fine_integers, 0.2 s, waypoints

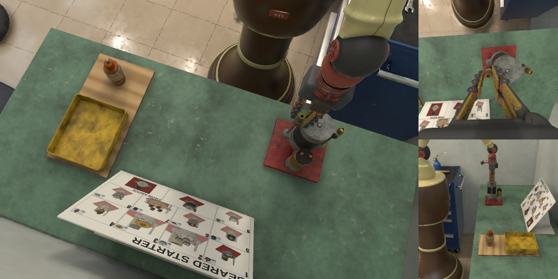R 559 98 1052, 1 0 -100, 12 99 0, 22. Base. Camera 871 -75 1741, -27 -5 -96, -23 97 1
55913,9849,105161,1948,31286,-50,2180,0,0,0

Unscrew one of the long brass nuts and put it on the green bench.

55864,9858,105165,10104,29654,25,2183,20,3,1
